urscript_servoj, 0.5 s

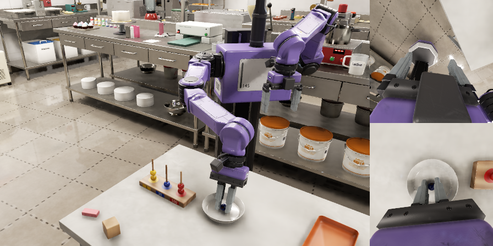R joints 86 26 93 44 -83 -90 -99, 728 -315 22, 28 -20 -94, -57 -82 0, 19. L joints 144 -10 45 71 8 -91 75, 482 -66 210, 0 0 -100, 0 -100 0, 94. Torso joints 638. Camera 1368 -521 595, -89 13 -43, 14 99 1
servoj([1.4939, 0.4534, 1.6163, 0.7609, -1.4470, -1.5752, -1.7201]) # right
rq_move(203) # right
servoj([2.5162, -0.1828, 0.7869, 1.2428, 0.1478, -1.5927, 1.3033]) # left
rq_move(0) # left
set_torso([0.638])

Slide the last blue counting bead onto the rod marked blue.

servoj([1.5710, 0.6204, 1.5998, 1.0636, -1.5191, -1.6848, -1.5299]) # right
rq_move(220) # right
servoj([2.5178, -0.1835, 0.7878, 1.2425, 0.1487, -1.5942, 1.3049]) # left
